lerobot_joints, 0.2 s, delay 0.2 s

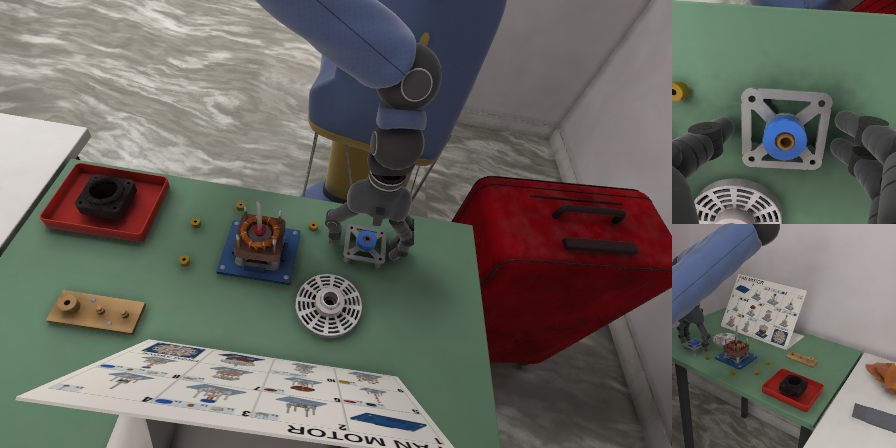R joints 128 13 -113 126 -57 22 102, 529 69 30, -1 1 -100, -18 98 1, 100, tips 0 -62 177, 15 60 178, -15 60 178. Torso joints 442. Base. Camera 1002 61 688, -60 -7 -80, -29 95 13
{"j1.pos": 128.1, "j2.pos": 12.8, "j3.pos": -112.6, "j4.pos": 126.0, "j5.pos": -56.9, "j6.pos": 22.4, "j7.pos": 101.9, "grip.pos": 65, "thumb_x.pos": 0.0, "thumb_y.pos": -61.8, "thumb_z.pos": 176.5, "index_x.pos": 15.2, "index_y.pos": 60.1, "index_z.pos": 177.9, "middle_x.pos": -15.2, "middle_y.pos": 60.4, "middle_z.pos": 178.1, "t1.pos": 442.2, "forward.pos": 0.0, "left.pos": 0.0, "turn_left.pos": 0.0}

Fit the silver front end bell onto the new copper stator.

{"j1.pos": 128.1, "j2.pos": 12.8, "j3.pos": -112.6, "j4.pos": 126.1, "j5.pos": -56.9, "j6.pos": 22.4, "j7.pos": 101.9, "grip.pos": 58, "thumb_x.pos": 0.0, "thumb_y.pos": -55.8, "thumb_z.pos": 176.5, "index_x.pos": 15.2, "index_y.pos": 55.1, "index_z.pos": 177.9, "middle_x.pos": -15.2, "middle_y.pos": 55.4, "middle_z.pos": 178.1, "t1.pos": 442.4, "forward.pos": 0.0, "left.pos": -0.1, "turn_left.pos": 0.0}
